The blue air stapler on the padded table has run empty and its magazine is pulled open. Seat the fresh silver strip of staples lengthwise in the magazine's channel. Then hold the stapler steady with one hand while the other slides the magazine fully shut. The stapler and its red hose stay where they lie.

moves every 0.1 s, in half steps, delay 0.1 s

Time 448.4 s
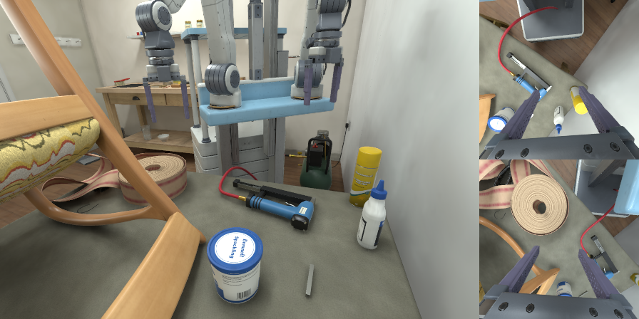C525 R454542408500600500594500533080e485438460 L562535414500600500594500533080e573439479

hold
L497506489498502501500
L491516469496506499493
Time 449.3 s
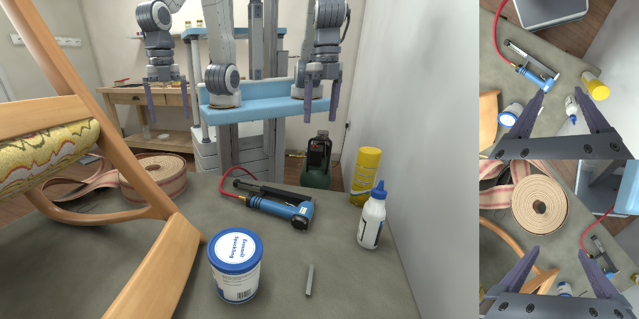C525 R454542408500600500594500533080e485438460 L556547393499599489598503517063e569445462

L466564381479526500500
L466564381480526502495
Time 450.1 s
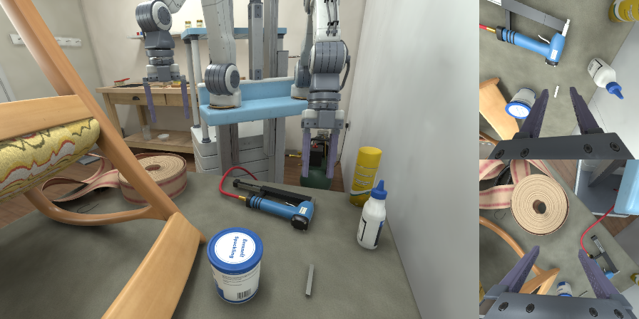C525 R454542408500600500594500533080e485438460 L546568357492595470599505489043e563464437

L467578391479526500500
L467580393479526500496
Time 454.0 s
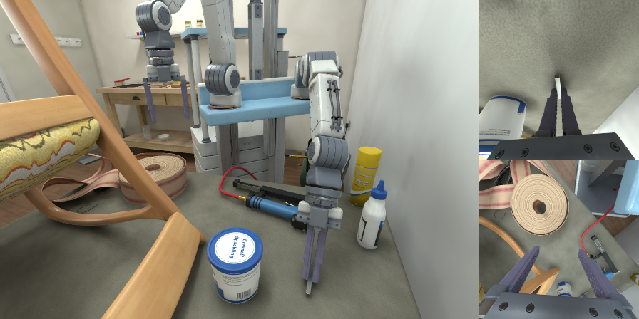C525 R454542408500600500594500533080e485438460 L536602324480586454592500461007e560510416

L485414540500522500500
L473434571502540499500
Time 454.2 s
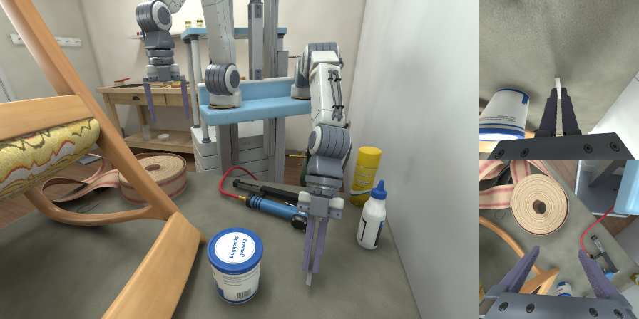C525 R454542408500600500594500533080e485438460 L535595326479586454590500457007e560502417

L467460598502554499500
L460486617502564499500
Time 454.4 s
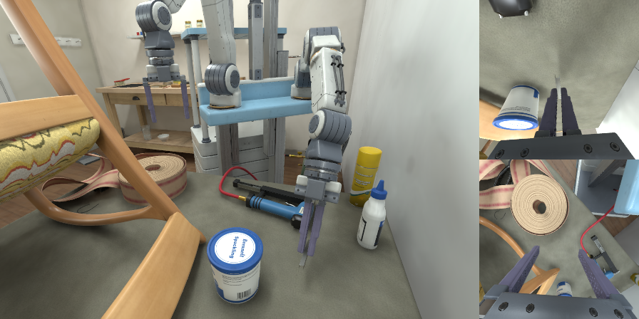C525 R454542408500600500594500533080e485438460 L533591331475587457586500449007e560498419

L458496624500568500500
L457500626500570500500
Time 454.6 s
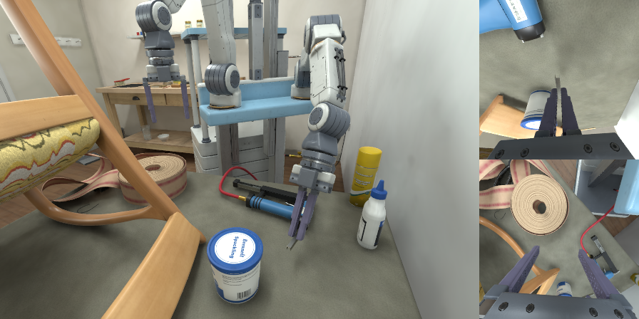C525 R454542408500600500594500533080e485438460 L529590343466587464573500431007e561488422

L457500628500572500500
L457498628500572500500
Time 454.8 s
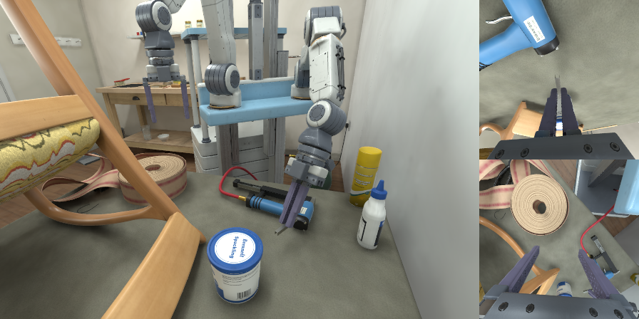C525 R454542408500600500594500533080e485438460 L525590353460587471558500419007e561484424

L459500627500572500500
L459500627502572499500
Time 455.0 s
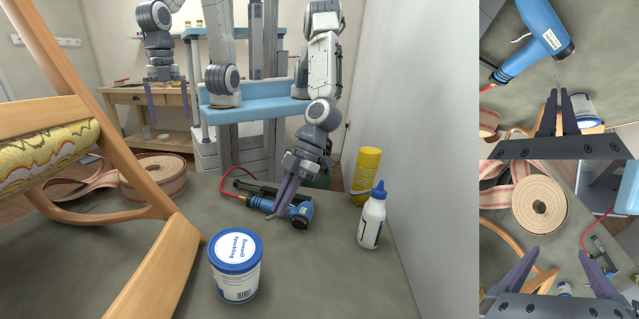C525 R454542408500600500594500533080e485438460 L522590364455587479541500409007e561481426

L462500629502572499500
L462500629502572499500
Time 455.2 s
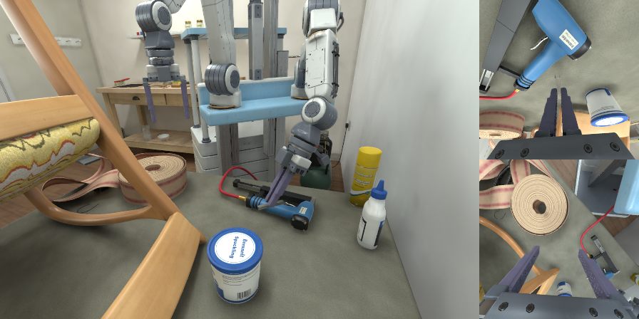C525 R454542408500600500594500533080e485438460 L519590374452587489522500402007e560478427

L462498629501572502500
L464500628501570502500
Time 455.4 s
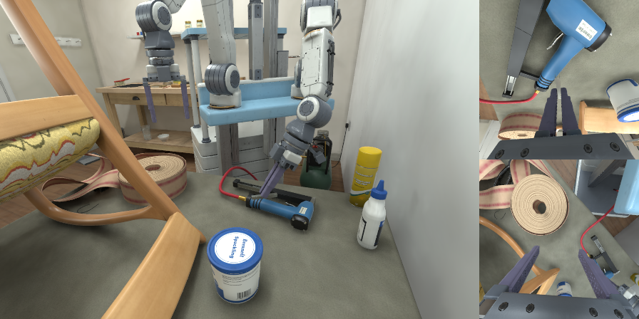C525 R454542408500600500594500533080e485438460 L516590382451587496507500400007e559477428

L466500628501570502500
L467502625502568499500
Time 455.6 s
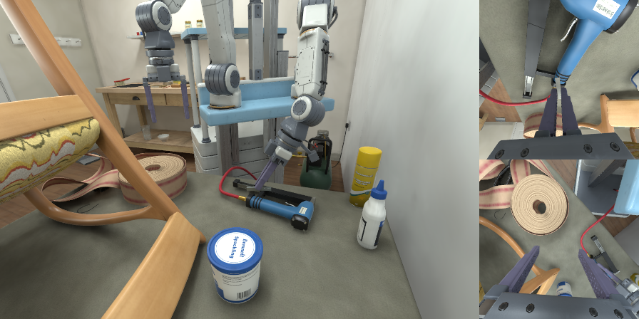C525 R454542408500600500594500533080e485438460 L513590395451587508482500402007e556475430

L469506618502564499500
L479516588502548499500
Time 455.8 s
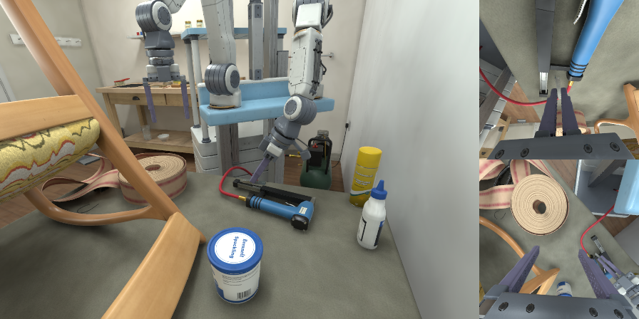C525 R454542408500600500594500533080e485438460 L511590402453587516468500405007e555474431

L488528556500530500500
L496526526500516500500
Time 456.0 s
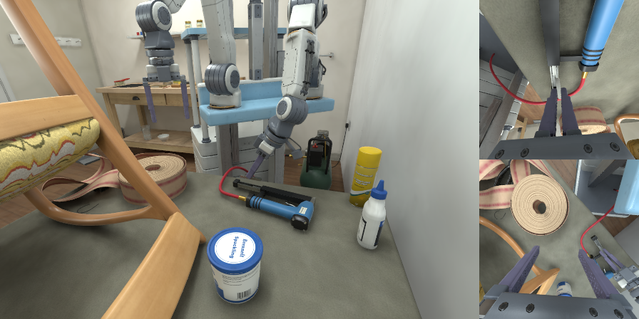C525 R454542408500600500594500533080e485438460 L509592410456587523454500411007e551475432

L497518509
hold
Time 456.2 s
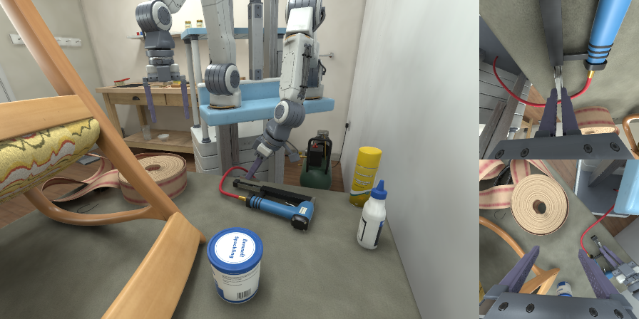C525 R454542408500600500594500533080e485438460 L508594412456587524451500413007e550476432

hold
hold
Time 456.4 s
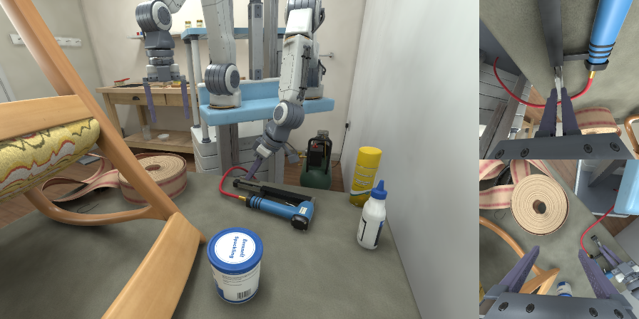C525 R454542408500600500594500533080e485438460 L508594412457587524451500413007e550476432

L500500500
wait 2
L499508498
L501516498
L501522498
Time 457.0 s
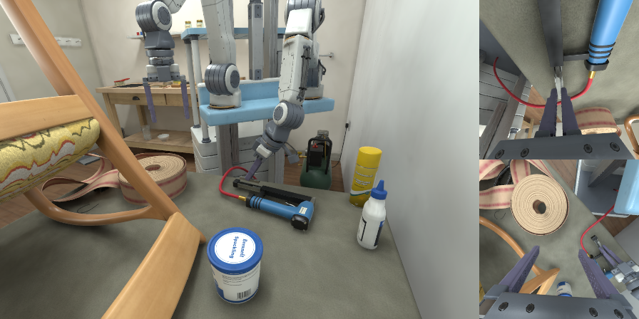C525 R454542408500600500594500533080e485438460 L508595412457587524451500413007e550477431

L501520498
L500516500
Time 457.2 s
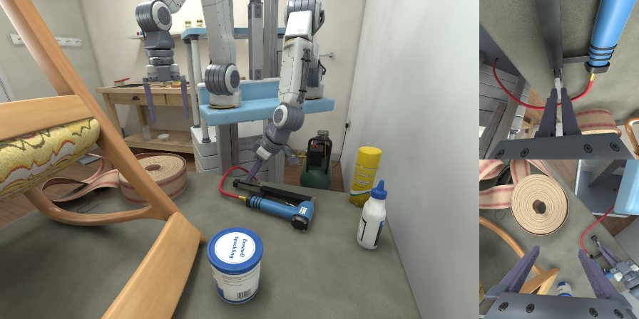C525 R454542408500600500594500533080e485438460 L508597411457587524451500413007e549478430

L500514500
hold
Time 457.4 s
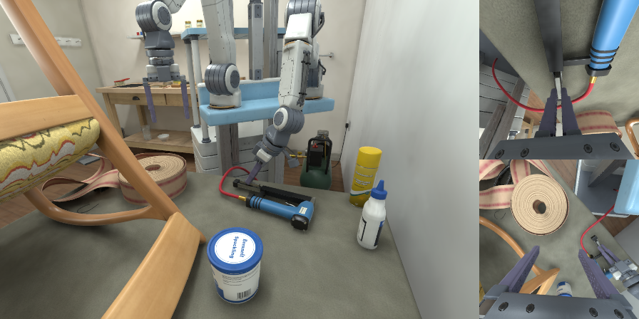C525 R454542408500600500594500533080e485438460 L508598411457587524451500413007e549479430

L500506500500498500537
hold
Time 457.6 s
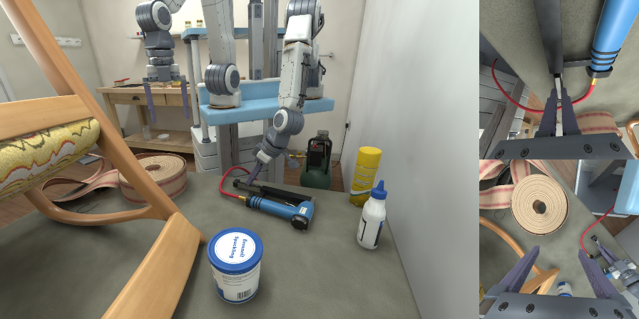C525 R454542408500600500594500533080e485438460 L508599411456587524451500413010e549480430

hold
hold
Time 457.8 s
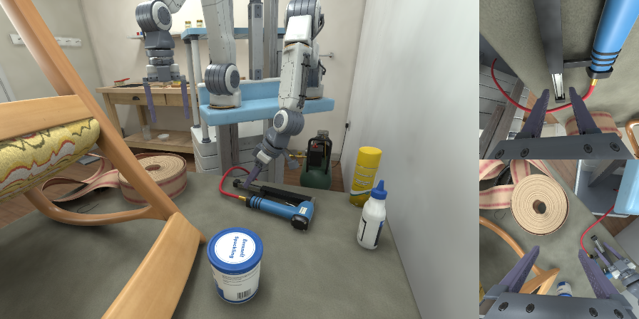C525 R454542408500600500594500533080e485438460 L508599411456587524452500412044e549480429

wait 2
R514518506505492494491 L509482495
R531538513509482489474 L521468487499500498500
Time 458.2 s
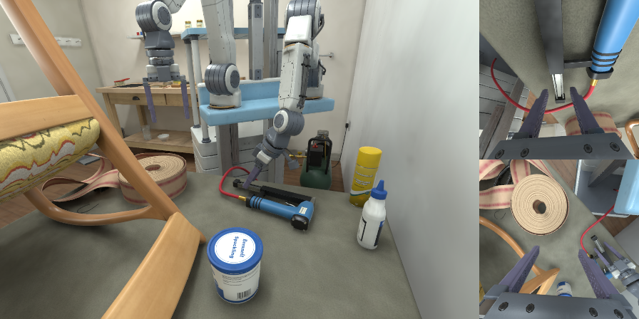C525 R454542408500600500594500533080e485438460 L508599411456587524452500412044e549480430

R556568525515468481500 L544466474495500491500
R573588532520456475483 L562478464492500486500
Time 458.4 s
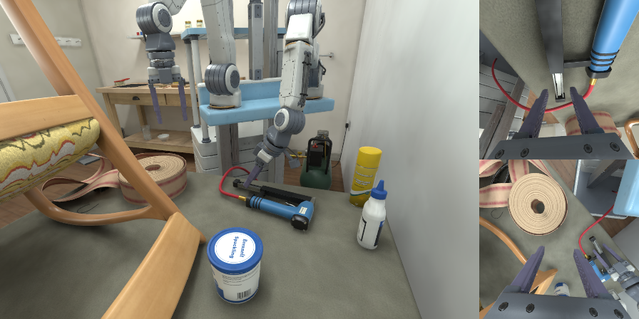C525 R456546409503600503592496538054e483438457 L510596410457587524452500412044e551477430

R585604539525448472500 L577490458490500480500
R589610540526446469482 L582498454487500477500
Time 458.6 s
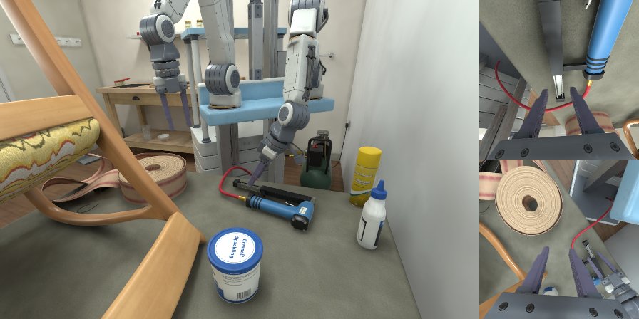C525 R462553412510599509586487549037e480439450 L515595407460589522452500412044e554475431

R592610541528444468500 L586502453486500475500
R590610542526446469489 L584506453486500475500
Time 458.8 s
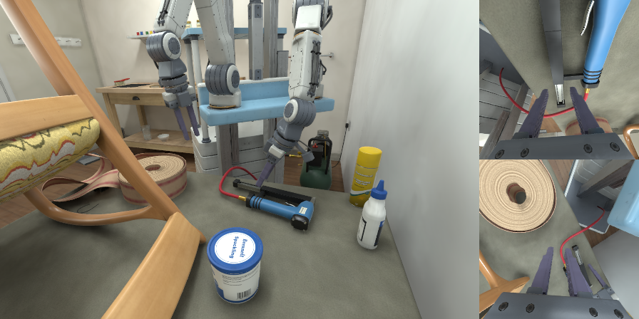C525 R470562415516597519576476560019e477443440 L522595404466592518452500412044e556474431

R587610538524448470500 L570524462490500480500
R581610532521454473494 L548544473493502485500
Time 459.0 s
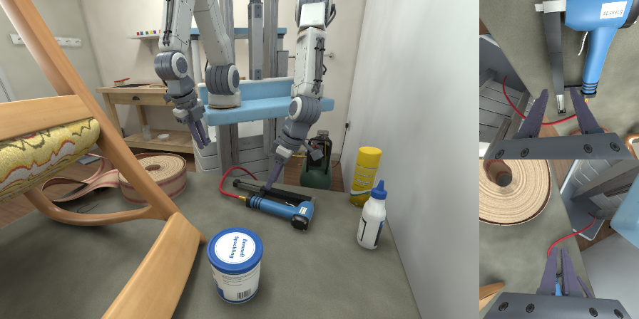C525 R477571418520593529563465569006e475448428 L529595400473595515452500412044e558474430

R571612520516464478500 L527554486
R561610509512474484500 L512550492
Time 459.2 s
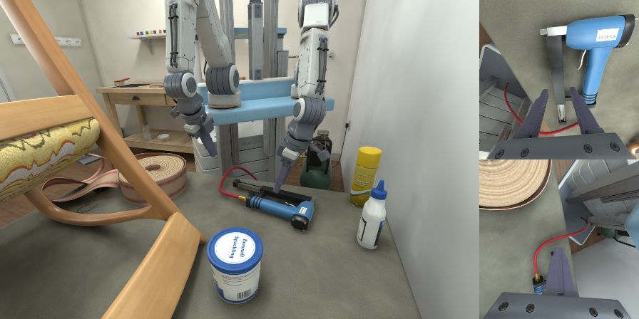C525 R484580421523590538551456574000e475456416 L533599398476596513452500412044e558477428

R549608498 L504532499498500499500
R538600493 L502518499498500501460
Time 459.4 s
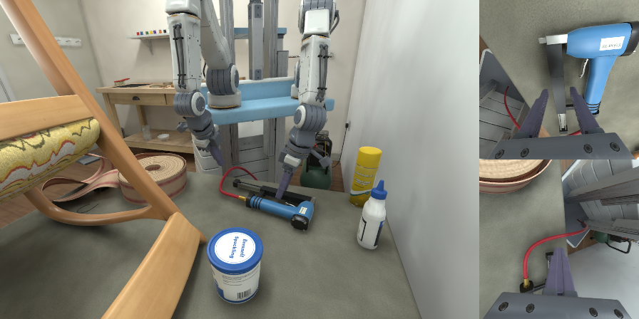C525 R487587421524588542545452575000e476460411 L534602397477596513451501413044e558479427

R523582493 L500506500498500501460
R511560495500500500500 L500502500500500500474
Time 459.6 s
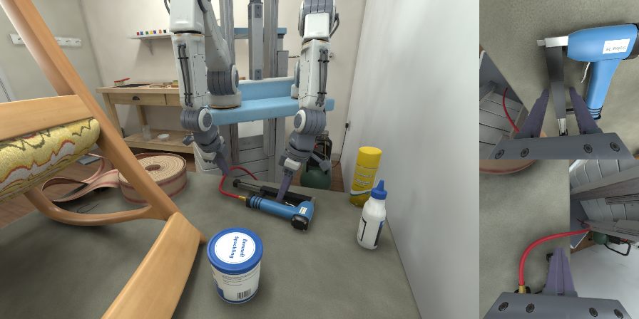C525 R491596421524587544542450576000e477468403 L534604397477597513451500413026e558480427

R503536497
R501516498
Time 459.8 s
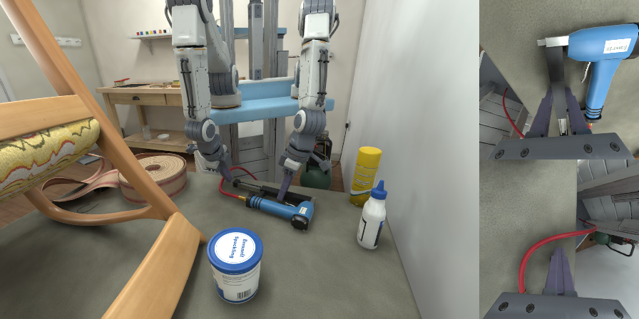C525 R492602420524586544542450576000e478475398 L534604397477597513451500413024e558480427

hold
hold
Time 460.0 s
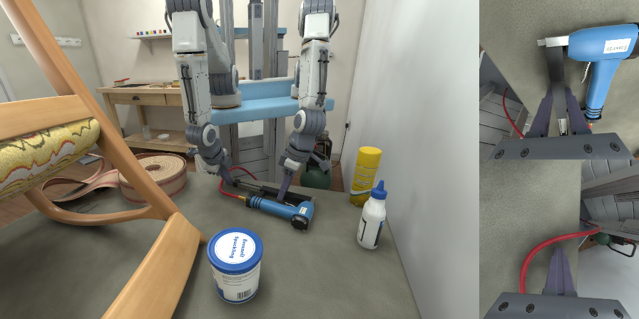C525 R492604420524586544542450576000e478475397 L534604397477597513451500413024e558480427

hold
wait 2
R512500492
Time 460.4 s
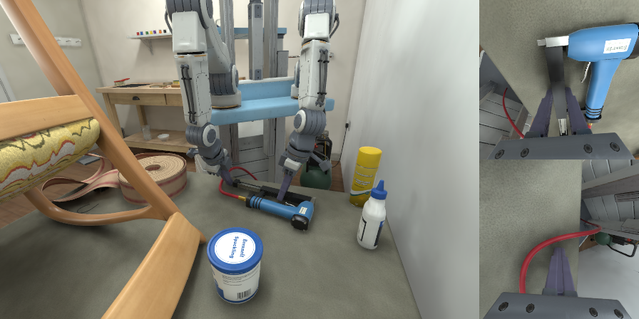C525 R492604420524587544542450576000e478475397 L534604397477597513452500413024e558480427

R527500486
R543500476
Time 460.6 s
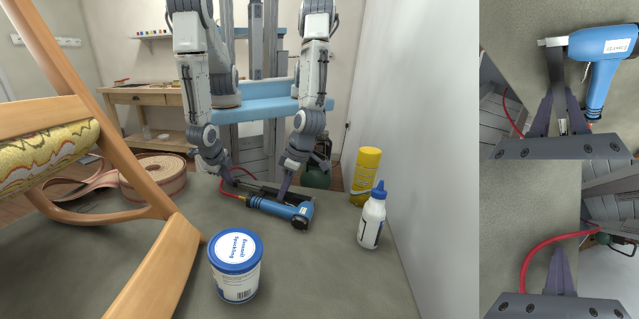C525 R494604419524587544542450576000e479475397 L534604397477597513452500413024e558480427

R550500472
R556500470
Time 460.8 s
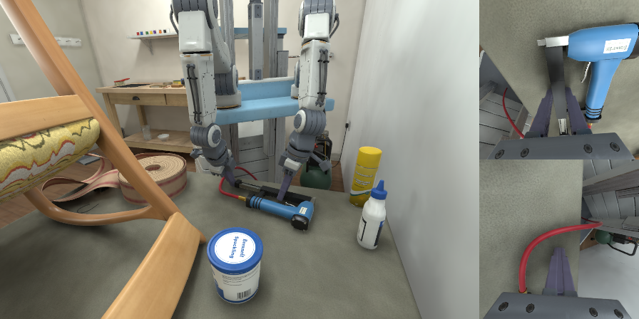C525 R497604417524587544542450576000e481475397 L534604397477597513452500413024e558480427

R556500470
R556500470
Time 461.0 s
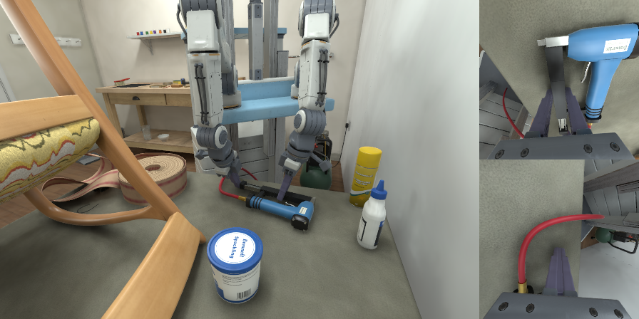C525 R502604414524587544542450576000e487476396 L534604397477597513452500413024e558480427

R554500471
R546500473
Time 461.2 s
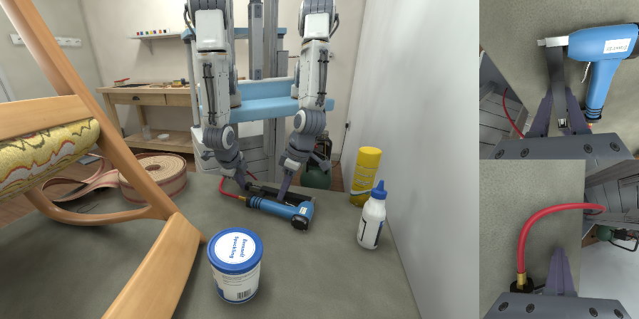C525 R507604412524587544542450576000e491476396 L534604397477597513452500413024e558480427

R537500478
R528500483
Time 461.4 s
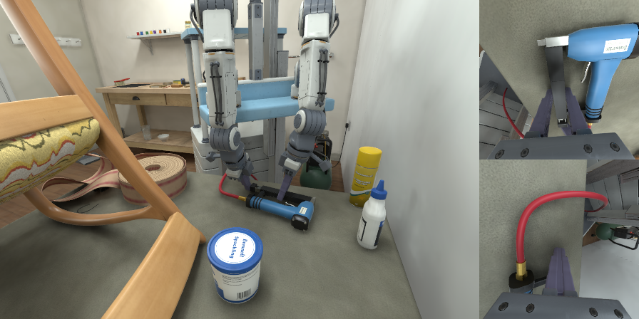C525 R510604410524587544542450576000e494476396 L534604397477597513452500412024e558480427

R521500487
R514500492
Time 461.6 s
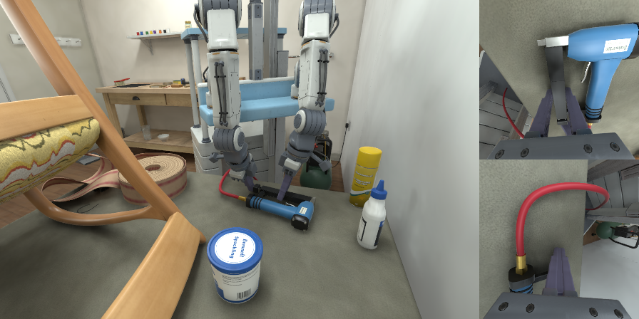C525 R512604409524587544542450576000e495477396 L534604397477597513452500412024e558480427

hold
hold
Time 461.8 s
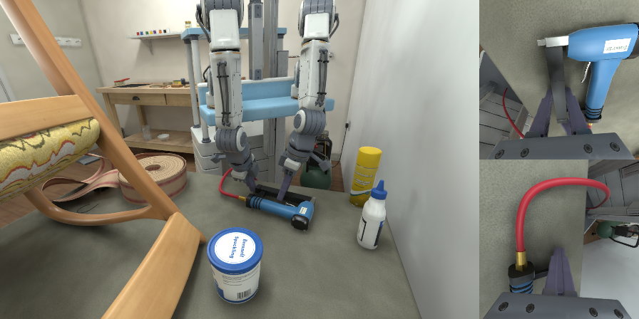C525 R513604409524587544542450576000e496477396 L534604397477597513452500412024e558480427

hold
L500502500500500500520
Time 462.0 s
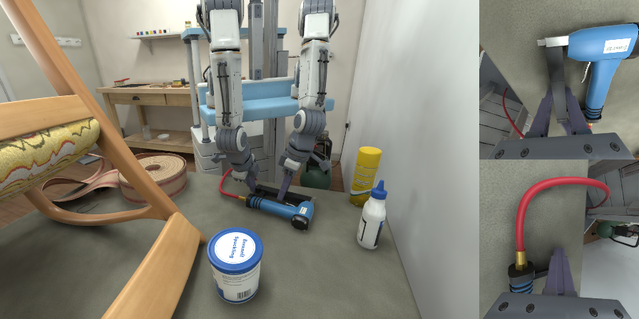C525 R513604409524586544542450576000e496477396 L534604397478597512452500412024e558480427

hold
hold
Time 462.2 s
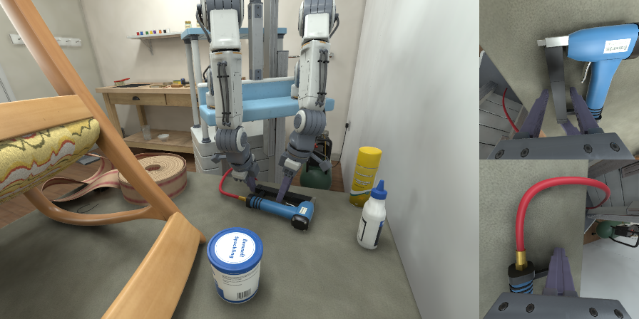C525 R513604409524586544542450576000e496477396 L534604397477597512452500412044e558480427

hold
R493496504 L500488500
R479492513 L500470500
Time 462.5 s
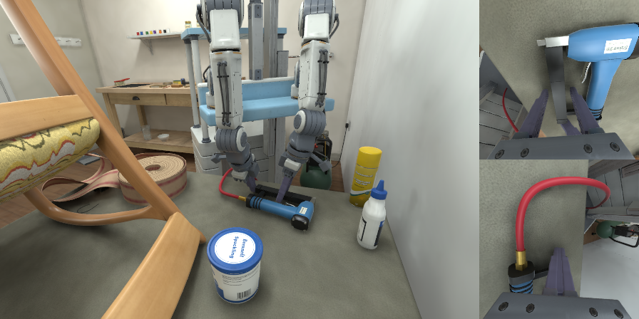C525 R513604409524586544542450576000e496477396 L534604397477597512452500412044e558480427

R465476521 L500444500
R454454527 L500422500
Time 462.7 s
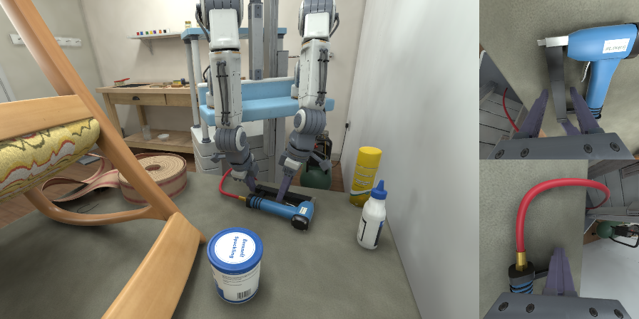C525 R512603409524587544542450576000e495476396 L534603397477597512452500412044e558479427

R452432527 L498410501
R452418527 L501404502
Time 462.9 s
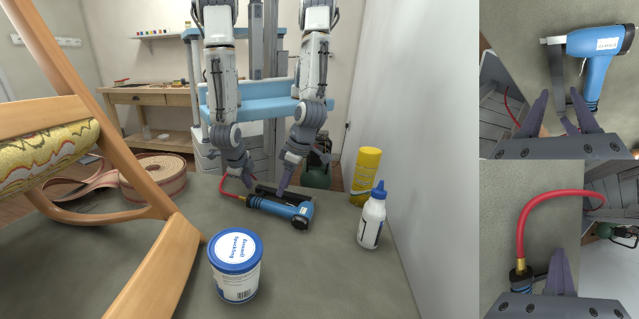C525 R509601411524587544542450576000e492473398 L534597397477597512452500412044e558475429

R453414525500500500532 L500412500500500500520
R456414526 L500426500
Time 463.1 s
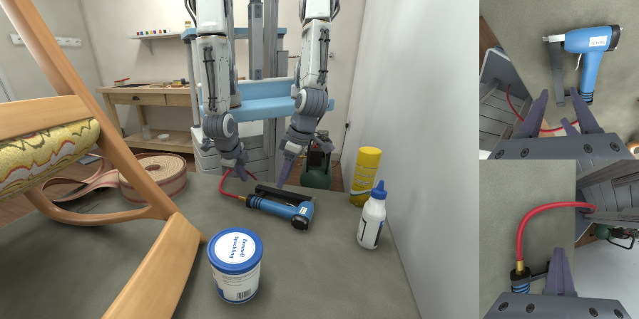C525 R504592414524587544542450576000e487464405 L534588397477597512452500412044e560468435

R463424522500500500540 L500448500
R470438518501500502534
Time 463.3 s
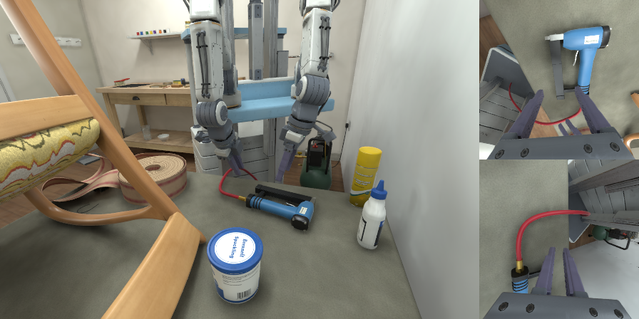C525 R500585416525587543542450576040e485459411 L534582397477597512452500412064e560465437

R481458512
hold
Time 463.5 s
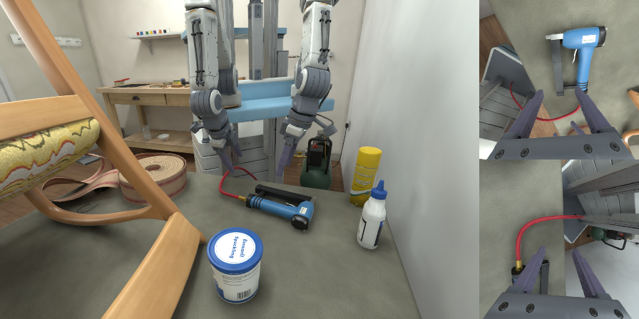C525 R498580417524587543542450576064e484455415 L534579397477597512452500412064e561464438

hold
R498498501
